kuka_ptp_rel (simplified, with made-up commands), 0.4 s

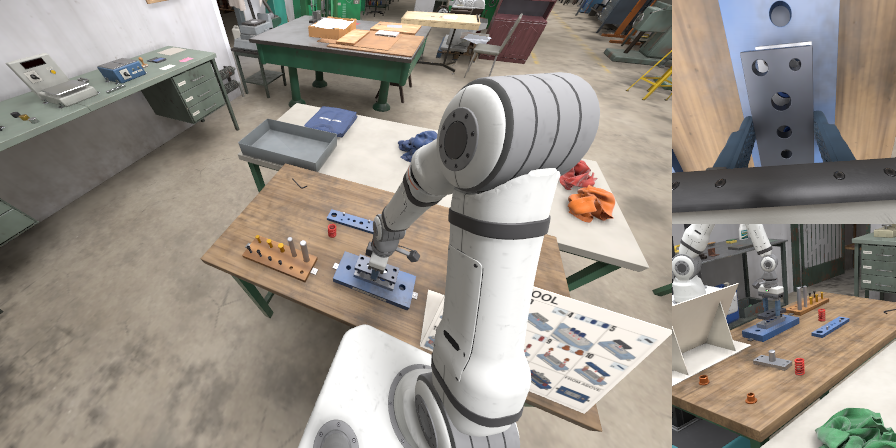R joints -34 27 134 0 19 122, 366 206 87, -1 0 -100, -100 -4 1, 56. Torso joints 582. Base. Camera -8 182 766, 56 26 -79, 42 -91 0

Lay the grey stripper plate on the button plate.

PTP_REL {A1 -0.29, A2 0.63, A3 0.76, A4 0.00, A5 -1.38, A6 0.28}
GRIP(45.9)
